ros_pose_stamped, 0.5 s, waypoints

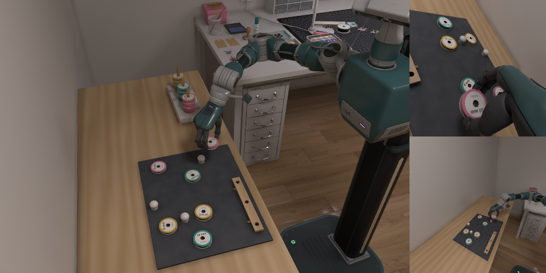R 500 -200 119, 0 1 -100, 87 50 1, 49, tips 15 13 125, 24 77 125, 6 78 126, -10 42 56, -22 42 51. Base. Camera 825 700 948, -25 -72 -64, -94 34 -3
pose: {position: {x: 0.4999, y: -0.2002, z: 0.1191}, orientation: {x: -0.502, y: -0.865, z: -0.004, w: 0.000}}
gripper: {position: 0.0487}
thumb: {thumb_x: 0.0153, thumb_y: 0.0134, thumb_z: 0.1246}
index: {index_x: 0.0241, index_y: 0.0768, index_z: 0.1253}
middle: {middle_x: 0.0062, middle_y: 0.0775, middle_z: 0.1257}
ring: {ring_x: -0.0098, ring_y: 0.0424, ring_z: 0.0559}
little: {little_x: -0.0220, little_y: 0.0420, little_z: 0.0512}
base: {forward: 0.0000, left: 0.0000, turn_left: 0.000}

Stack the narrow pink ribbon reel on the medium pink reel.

pose: {position: {x: 0.4864, y: -0.4017, z: 0.1665}, orientation: {x: -0.680, y: -0.734, z: -0.006, w: -0.004}}
gripper: {position: 0.0338}
thumb: {thumb_x: 0.0156, thumb_y: 0.0244, thumb_z: 0.1236}
index: {index_x: 0.0236, index_y: 0.0718, index_z: 0.1247}
middle: {middle_x: 0.0061, middle_y: 0.0717, middle_z: 0.1245}
ring: {ring_x: -0.0098, ring_y: 0.0426, ring_z: 0.0556}
little: {little_x: -0.0215, little_y: 0.0416, little_z: 0.0515}
base: {forward: 0.0000, left: -0.0002, turn_left: 0.000}
